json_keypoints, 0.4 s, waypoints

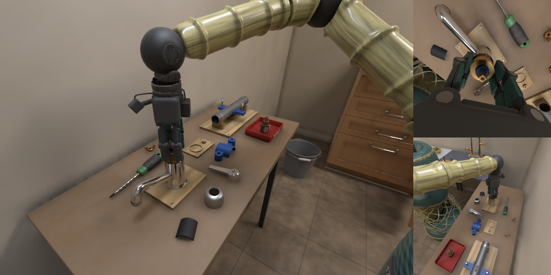R 666 -2 911, 0 0 -100, 58 -81 0, 45. Camera 351 297 1199, 49 -70 -52, -82 -58 0
{"arm": {"points": [666.0, -1.4, 1030.5, 646.9, 24.7, 910.5, 684.7, -27.8, 910.5]}}

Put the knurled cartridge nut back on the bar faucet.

{"arm": {"points": [664.5, -1.5, 1030.4, 673.2, 24.8, 910.4, 658.8, -28.5, 910.4]}}
